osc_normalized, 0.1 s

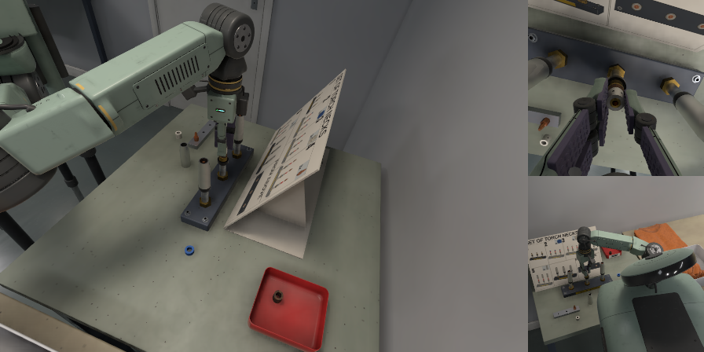R 630 196 133, -1 0 -100, 42 -91 0, 16. Base. Camera 899 -192 526, -26 65 -71, 86 49 14

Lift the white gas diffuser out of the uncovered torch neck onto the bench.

[0.000, 0.000, 0.028, 0.000, 0.000, 0.000, 0.81, 0.000, 0.000, 0.000]
